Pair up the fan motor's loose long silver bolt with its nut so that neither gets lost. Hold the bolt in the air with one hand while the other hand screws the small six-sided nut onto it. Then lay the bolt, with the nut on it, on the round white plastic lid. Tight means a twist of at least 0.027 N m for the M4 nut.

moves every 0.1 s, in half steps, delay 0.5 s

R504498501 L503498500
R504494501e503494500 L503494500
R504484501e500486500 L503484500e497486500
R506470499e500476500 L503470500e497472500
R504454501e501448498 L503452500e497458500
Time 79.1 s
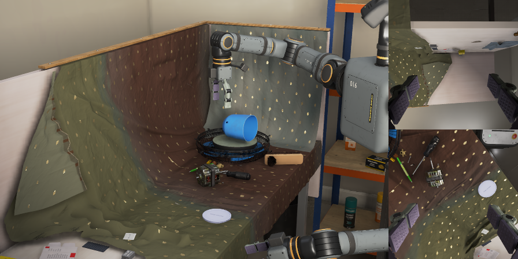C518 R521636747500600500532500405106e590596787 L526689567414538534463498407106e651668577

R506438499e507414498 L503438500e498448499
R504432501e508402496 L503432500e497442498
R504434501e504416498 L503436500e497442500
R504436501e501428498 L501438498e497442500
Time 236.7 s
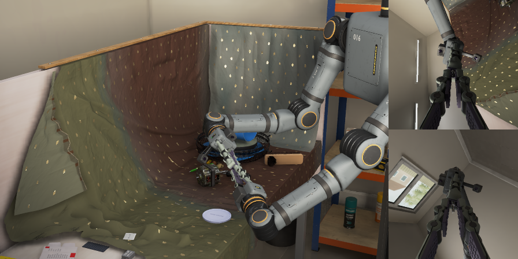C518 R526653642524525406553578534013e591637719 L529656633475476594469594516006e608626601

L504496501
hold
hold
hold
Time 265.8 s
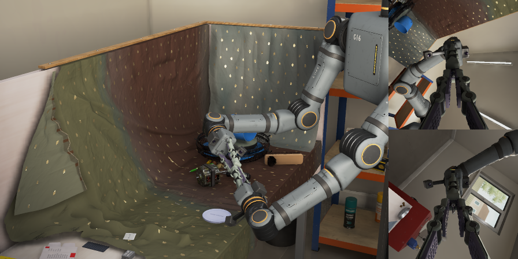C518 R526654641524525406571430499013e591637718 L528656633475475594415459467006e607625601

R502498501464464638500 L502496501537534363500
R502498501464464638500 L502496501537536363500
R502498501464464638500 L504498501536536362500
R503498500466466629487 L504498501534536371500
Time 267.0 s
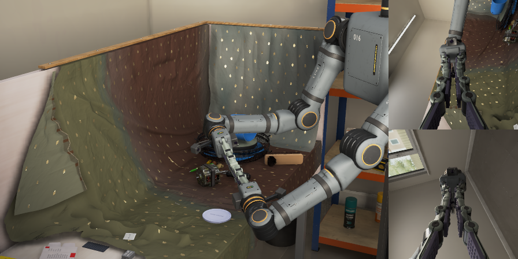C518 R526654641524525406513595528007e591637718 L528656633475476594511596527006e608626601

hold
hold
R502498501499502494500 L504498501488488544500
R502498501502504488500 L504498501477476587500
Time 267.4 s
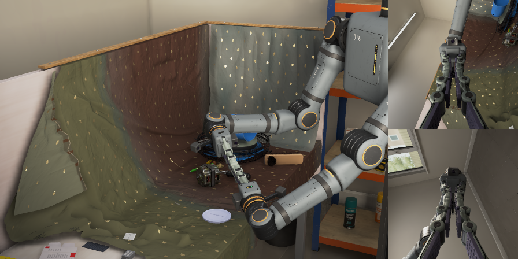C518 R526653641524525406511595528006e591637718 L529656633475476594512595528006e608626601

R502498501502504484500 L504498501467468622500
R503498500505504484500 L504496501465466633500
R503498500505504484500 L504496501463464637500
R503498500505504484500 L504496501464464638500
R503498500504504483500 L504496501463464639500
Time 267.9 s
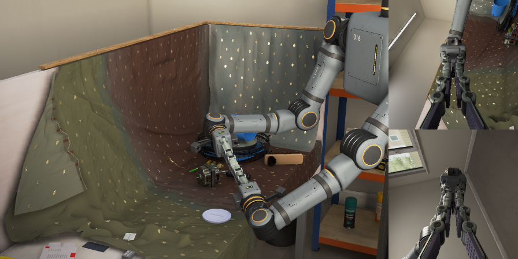C518 R526654641524525406513595528006e591637718 L528656633475476594501597526006e608626601

R503498500504506483500 L504496501464464638500
R502498501504506483500 L503496500464464638500
R502498501505506484500 L503496500464464638500
R502498501505504484500 L504496501463464639500
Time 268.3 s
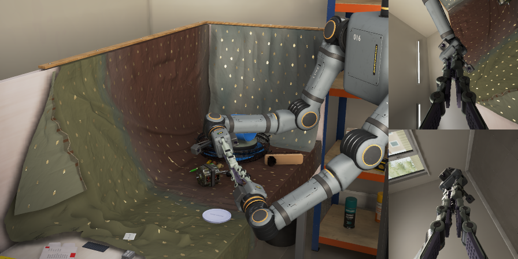C518 R526654641524525406522593530006e591637718 L528656633475476594432574501006e609626601

R503498500505504484500 L504498501461464638500
R503498500504504483500 L504498501463464639500
R503498500504504483500 L504496501464464638500
R503498500504504483500 L504496501464464638500
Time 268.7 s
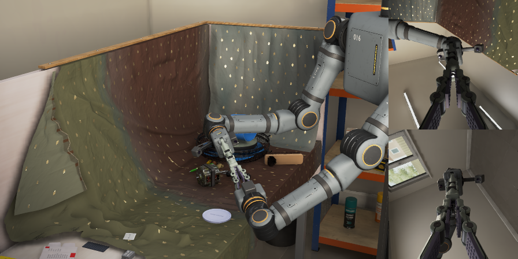C518 R526654641524525406532589531006e591637718 L528656633475475594403503475006e608626601

R503498500505504484500 L504496501464464638500
R503498500505504484500 L504496501463464639500
R503498500505506484500 L504496501463464639500
R502498501504506483500 L504496501463462639500
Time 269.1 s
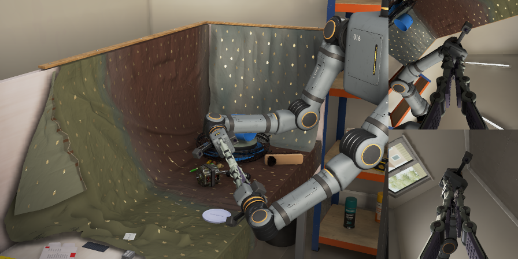C518 R526654641524525406542585533006e591637718 L528656633476475594437430465006e607625601

R502498501504504483500 L504496501465464631500
L504496501475474595500
R503498500502502494500
hold
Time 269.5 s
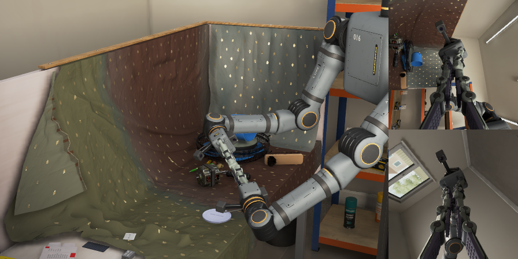C518 R526654641524525406550579534006e591637718 L528656633476475594512403477006e607625600

hold
hold
hold
R502498501511512458500 L504498501499500502500
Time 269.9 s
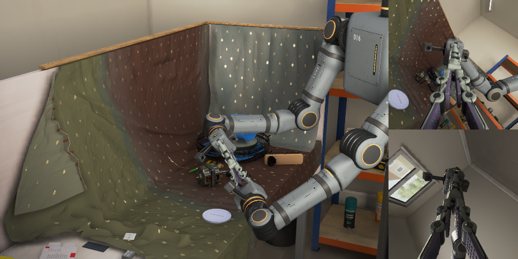C518 R526654641524525406558574534006e591637718 L529656633476475594572431501006e608626601

R502498501523522413500
R502498501532532380500
R502498501535536367500
R503496500534536364500
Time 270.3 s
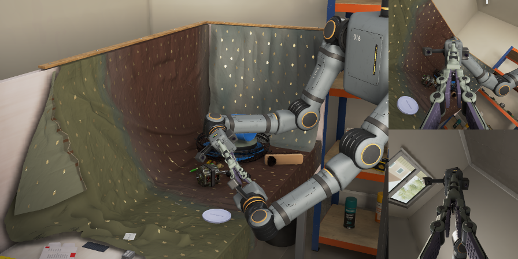C518 R526654641524525406558574534006e591637718 L528656633476475594575434502006e608625601

R503496500534534368500
R502496501525526405500 L504496501
hold
R502498501
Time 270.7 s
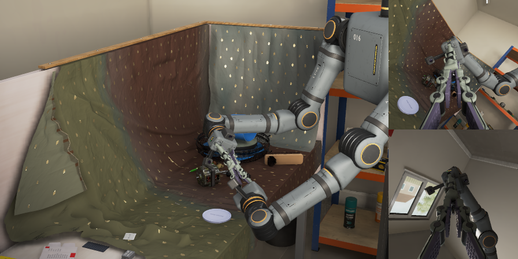C518 R526654641524525406591527530006e591637718 L528656633476476594575434502006e607625601

hold
hold
hold
R502498501500500500510
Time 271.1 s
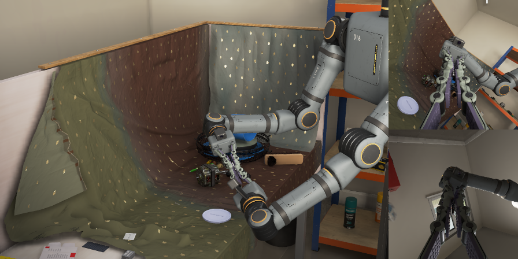C518 R526654641524525406593467515006e591637718 L528656633476475594575434502006e607625601

R502498501500500500507
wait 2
R503498500
hold
R502496504502502491500
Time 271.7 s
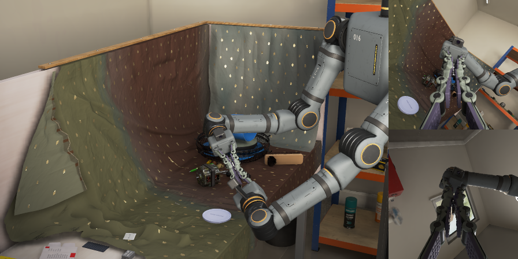C518 R526654641524525406593465514006e591637718 L528656633476476594575434502006e607625601

R500494513506506477500
R497492523510510465500
R496490527511512458500
R496492525515516443500
R498494516521522419500
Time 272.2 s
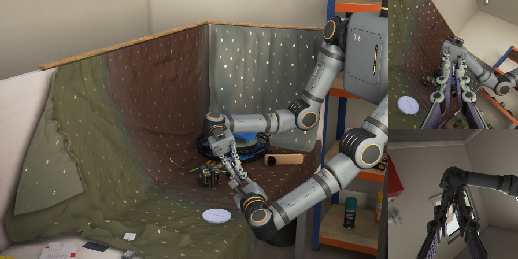C518 R526654641524525406593465514013e591637718 L528656633476476594575434502006e607625601

R501496506525528398500
R502496501528532384500
R503498500530532378500
R503498500532532377500
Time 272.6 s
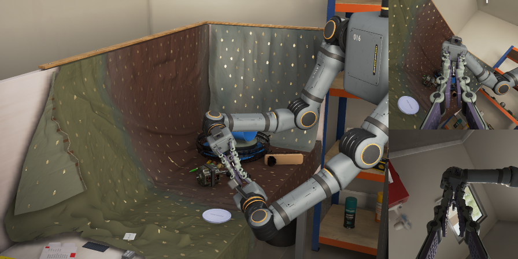C518 R525653645524526406585447507013e590637721 L528656633476476594575434502006e607625601

R503498500532532377500
R503498500530534378500
R503498500530534378500
R503498500530534378500
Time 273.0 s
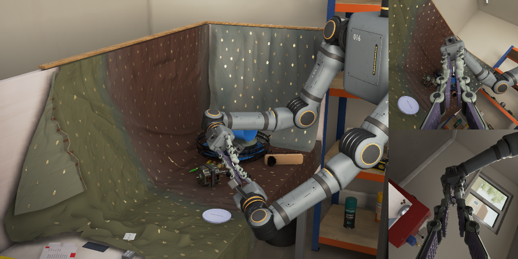C518 R525652646524525406543411487013e590637722 L528656633476476594575434502006e607625601

R502498501532534377500
R502498501532532377500
R502498501532532377500
R503498500530534378500
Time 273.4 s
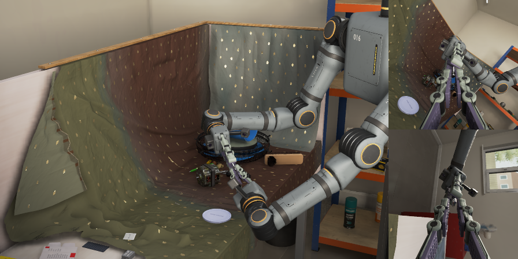C518 R525652646524525406473409469013e590637722 L528656633476476594575434502006e607625601

R504498501520528395500
R504502501499518425500
R503504502477512451500
R503506502465510470500
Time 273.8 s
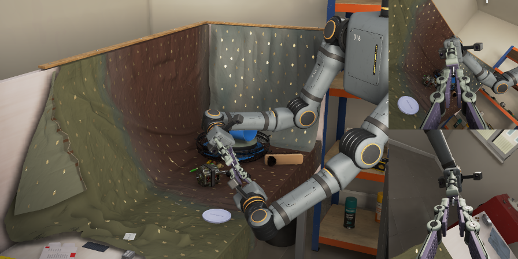C518 R525652646524525406417455467013e590637722 L528656633476476594575434502006e607625601

R503506502460510476500
R503506502461512479500
R504506501461512479500
R504506501462514480500
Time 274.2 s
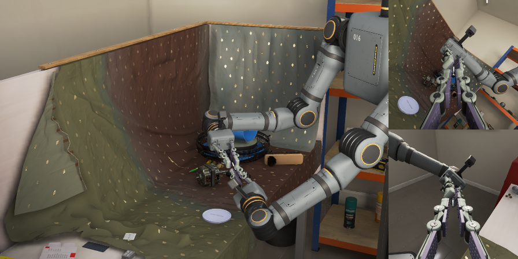C518 R525653646523520405403509478013e590637722 L528656633476476594576434502006e607625601

R506504499462514480500
R507504498462514480500
R507504498461514479500
R505504497459516480500
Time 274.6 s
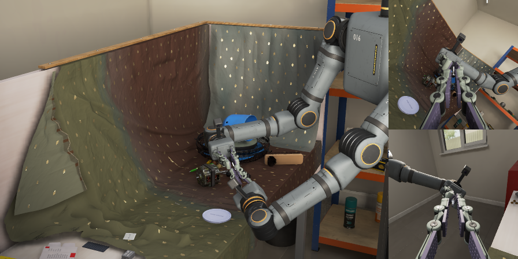C518 R525654646519495402404519480013e592638721 L528656633476476594575434502006e607625601

R507504495461516482500
R507504495461518482500
R507504495464518481500
R508504493464518481500
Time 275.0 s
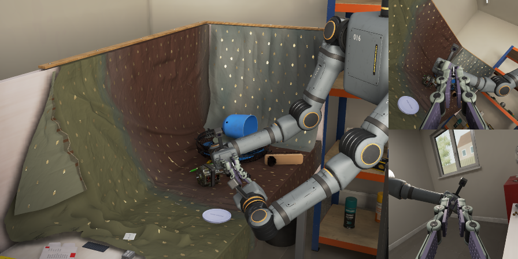C518 R526655646510472404405526483013e593638718 L528656633476476594575434502006e607625601

R508502493464520481500
R508500493464520481500
R507500495468518485500
hold
